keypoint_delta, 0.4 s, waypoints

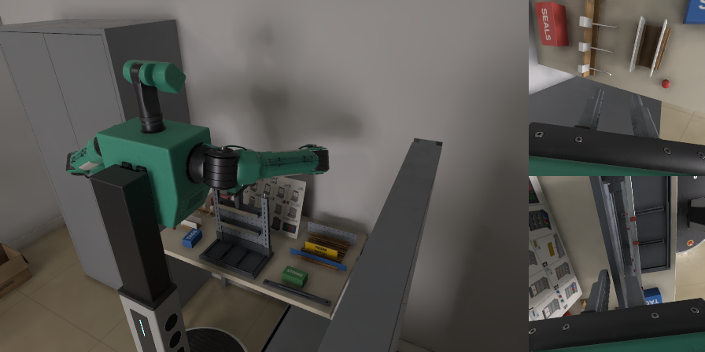R -149 881 1363, 0 100 2, -49 1 -87, 20. L -492 964 1594, 18 94 30, -47 35 -81, 36. Base. Camera 1149, -2 48 88, 100 4 0

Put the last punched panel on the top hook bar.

R503466502504499497504499497 L500500500 B500500500
